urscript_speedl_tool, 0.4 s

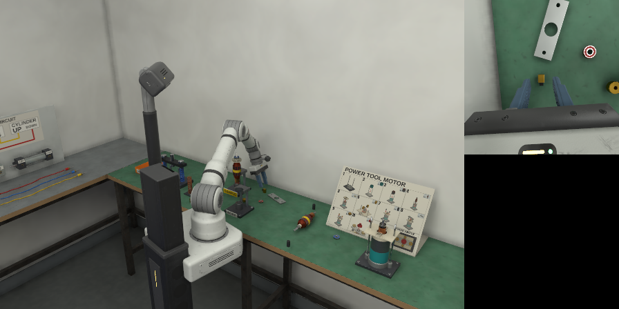R 146 1044 2082, 26 95 -20, -61 0 -79, 38. Base. Camera 1899, -1 38 92, 100 3 0

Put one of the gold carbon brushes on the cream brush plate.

speedl(in_tool([-0.001, -0.002, 0.082, -0.05, 0.00, 0.14]), a=5)
rq_move(184)
set_base([0.000, 0.000, 0.000])
